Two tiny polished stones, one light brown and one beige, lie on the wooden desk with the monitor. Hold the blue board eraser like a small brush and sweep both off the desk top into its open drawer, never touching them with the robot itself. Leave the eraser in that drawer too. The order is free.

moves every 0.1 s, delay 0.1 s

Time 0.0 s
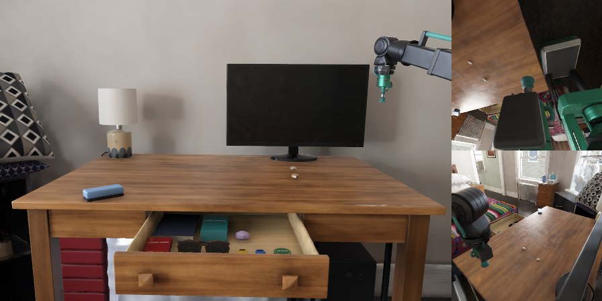C510 R642508568500600500598500481040e652467546

hold
R497501499500499500500
R492501497500497500500
R482503493500495501500
R471505489501492502500
R462507486501488502500
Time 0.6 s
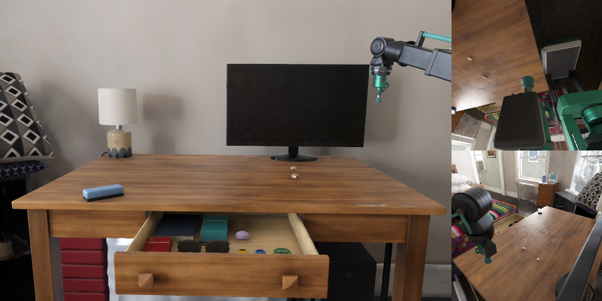C510 R632509564498600501600502491040e645468543

R455507483501486503500
R451508482501485503500
R451508482501485503500
R449509481501484503500
R449509481501484503500
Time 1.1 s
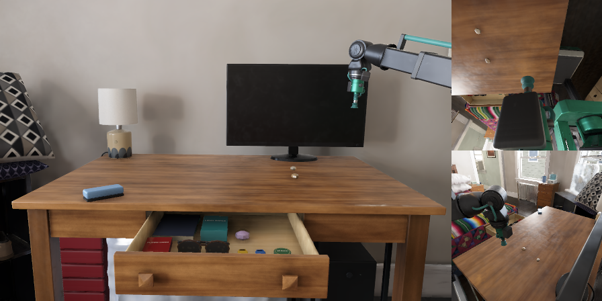C510 R607514555494600501598506518040e625472535

R451508482502485503500
R452508482502485503500
R450508481502485503500
R451508482502485503500
R451508482502485503500
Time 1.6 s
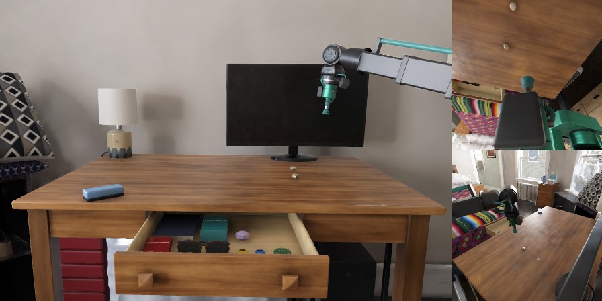C510 R580518546488599503589509546040e603476527

R450508481503485503500
R451508481503485502500
R450509481503484502500
R450509482503485503500
R451508482503485503500
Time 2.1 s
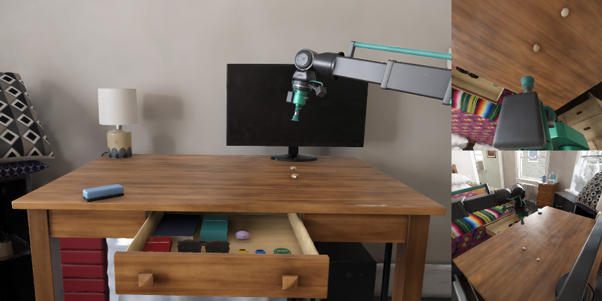C510 R552523536483598504571509570040e580480519

R451508481503485502500
R450508481503485502500
R450508482504485503500
R450508482504485503500
R450509481504485502500
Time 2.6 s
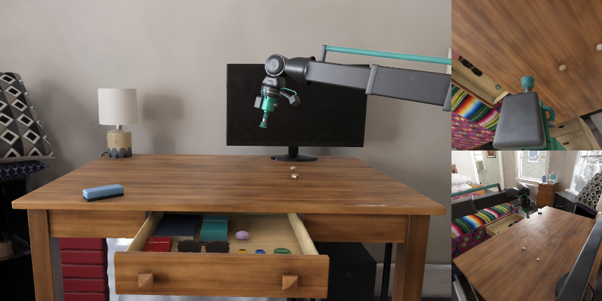C510 R524528526477597505548506588040e556484511

R450509481504485502500
R451508482504485502500
R450508481504485502500
R451508481505486502500
R452508482505486503500
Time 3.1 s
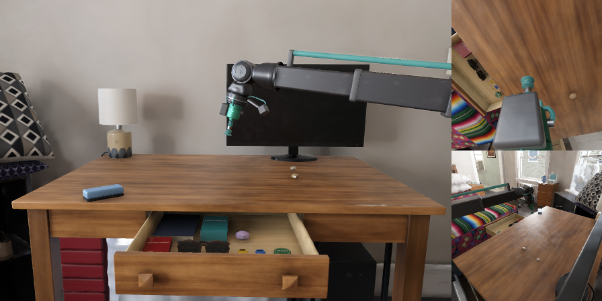C510 R494533515472596507519498598040e532489502

R450508482505485503500
R449508481505485502500
R450508481505485502500
R450509481505485502500
R450509482506486502500
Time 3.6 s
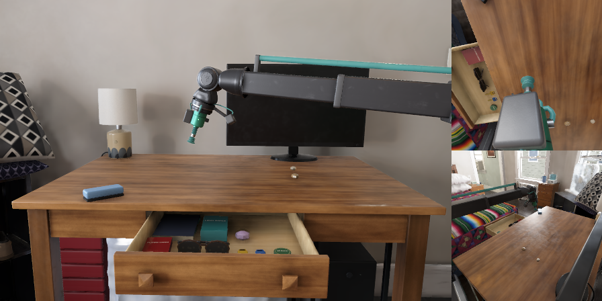C510 R468537506467594507493490599040e508494494

R451508482506486502500
R452507482506486502500
R450508481506486502500
R451510482506486502500
R452511482506486501500
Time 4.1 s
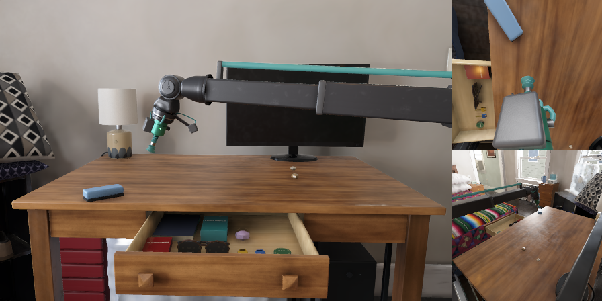C510 R438543495462592509465477591040e483499485

R453514482506487501500
R456518484506488502500
R464522487505490502500
R474526490504492501500
R484524493502495501500
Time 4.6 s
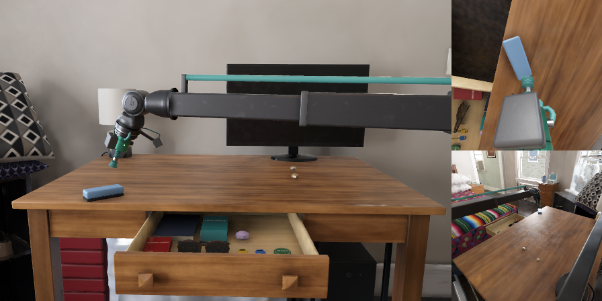C510 R418555488458590510449468580040e463510478

R492518496501498500500
R499509499
R500503500
hold
hold
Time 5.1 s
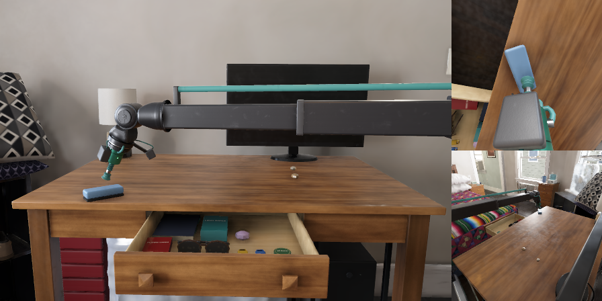C510 R417559488458590510448468579040e461515477

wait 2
R502504502500500499460
R504508503499500498500
R504511503499500498500
R503511503
R502509502500500499500
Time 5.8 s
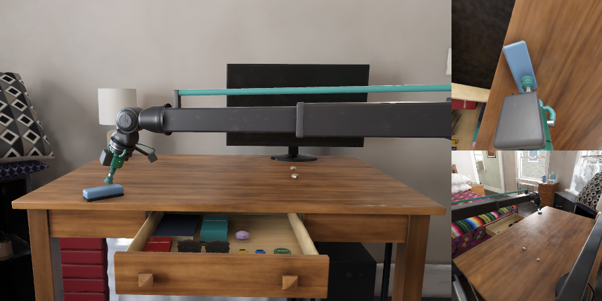C510 R418563489460591509447469579000e462518479

R501507500
hold
hold
R500501500
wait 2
R500502500
R500503500
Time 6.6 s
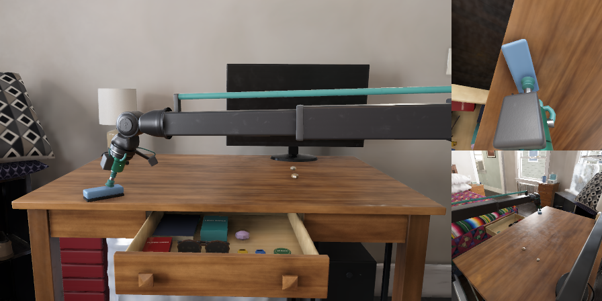C510 R418565489461592509447470579000e461520479

hold
R501502500
hold
hold
R502502501500500499500
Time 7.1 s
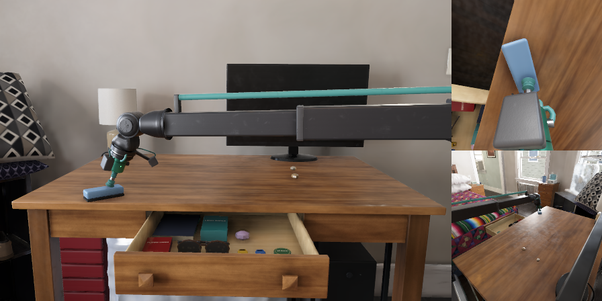C510 R419565489461592509447470579000e462520479

R505502502499500497500
R510502503499500495500
R515502504499500492500
R518502505498500491500
R518502505498500490500
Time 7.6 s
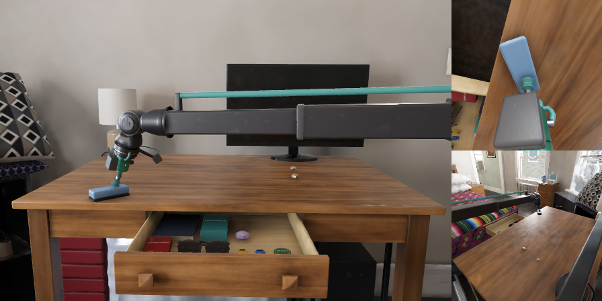C510 R425565490471596507444478580000e463518481

R519502505498500490500
R520502505498500490500
R520502506498500490500
R518502506498500490500
R518502505498500490500
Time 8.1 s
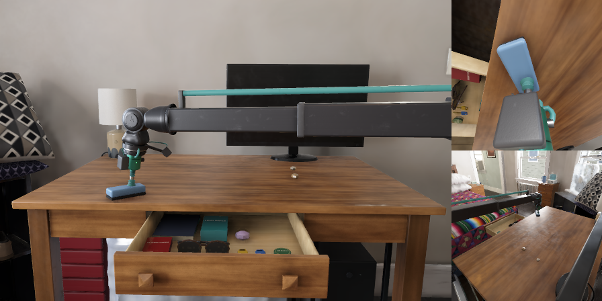C510 R435566493490599503441492581000e464517485

R516502504498500491500
R513501503498500494500
R508501502499500496500
hold
hold
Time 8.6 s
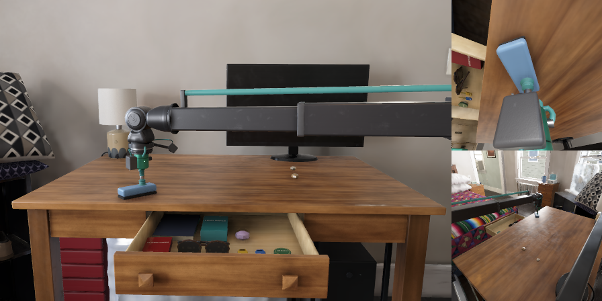C510 R440566494500600500441500581000e465517488

hold
R502497502
R505490503
R509481506500502500500
R514475510500504500500
R522478515500505500500
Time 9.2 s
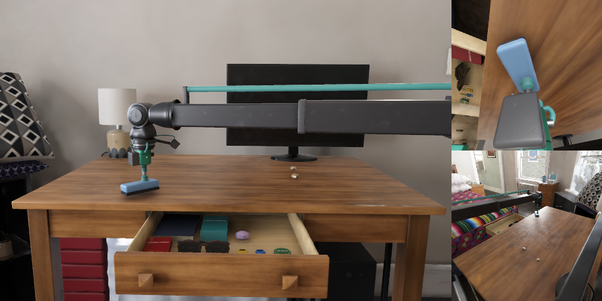C510 R444559496500600500443500582000e468511490

R530485520500507500500
R537493525500509500500
R542497528500510500500
R544499530500510500500
R544500530500510500500
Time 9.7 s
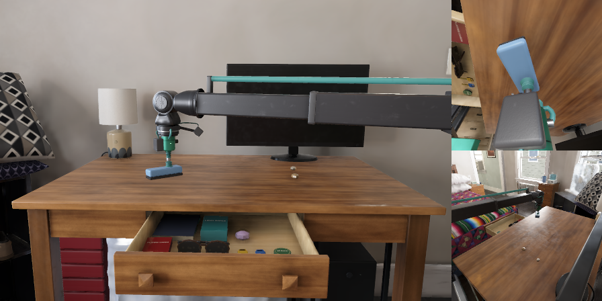C510 R463555508500600500456500590000e489507502

R544500530500510500500
R545500530501511500500
R544499530501510500500
R544499530500510500500
R544500530500510500500
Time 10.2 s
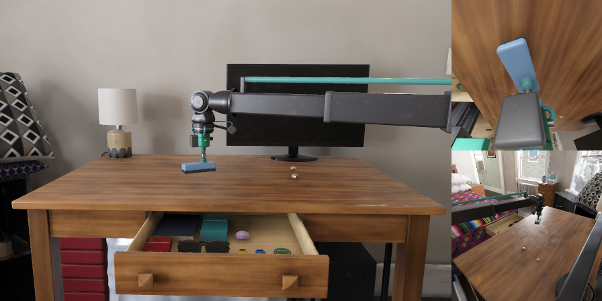C510 R488555525500600500475500597000e513507516

R544500529500510500500
R544500529500511500500
R545500530500511499500
R544500530500510499500
R545500531500510500500
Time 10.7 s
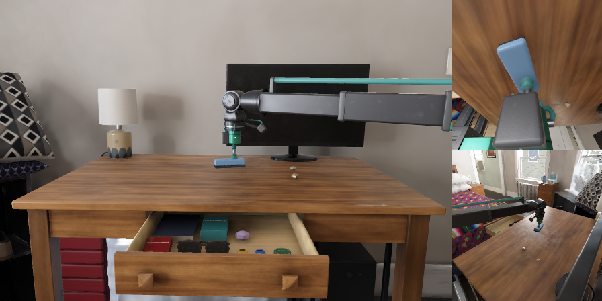C510 R515555543500600500497500600000e536507529

R545500530501510500500
R545499530501511500500
R545499530500511500500
R545500530500510500500
R545500530500510500500
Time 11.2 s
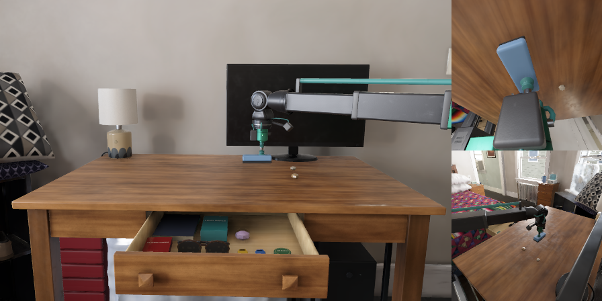C510 R540555559500600500516500599000e559507543

R544500530500510500500
R544500530500510500500
R545500530501511499500
R544501530501511499500
R543503529500510500500
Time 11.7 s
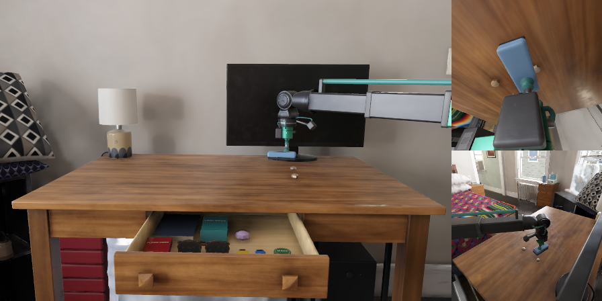C510 R565555575500600500536500593000e582507557

R538507526500509500500
R531510521500507500500
R521509514500504500500
R512507508500503500500
R505504504
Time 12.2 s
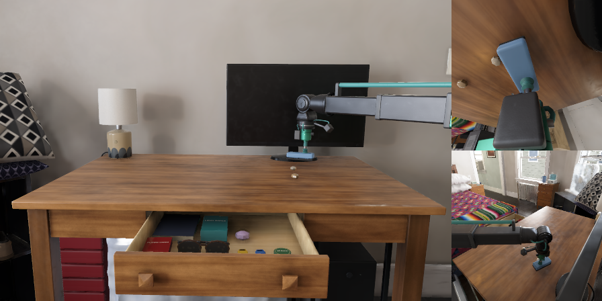C510 R579559584500600500546500589000e595511565

hold
hold
hold
R500505498501500500500
R499511497502500499500
R498513494502500499500
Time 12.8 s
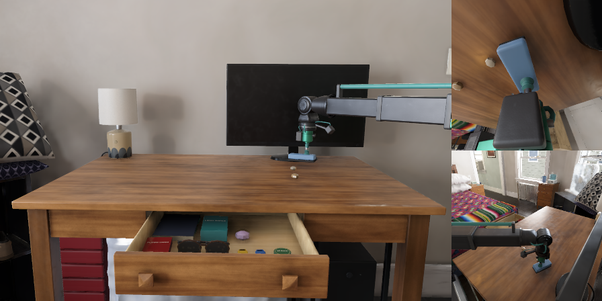C510 R580562584501600501547499588000e595513564

R497512491503500499500
R496508488
R494503486502500499500
R494500487
R494500487
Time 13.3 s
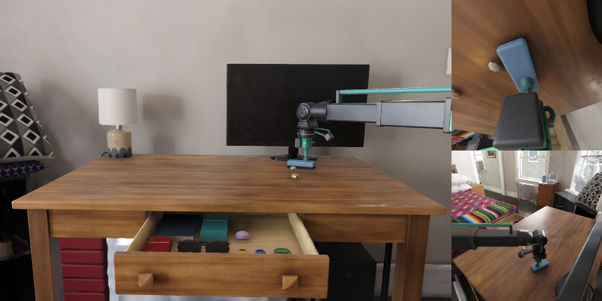C510 R577565578502600505547495588000e592516557

R494500485
R492500482
R491500480
R491500480
R491500480
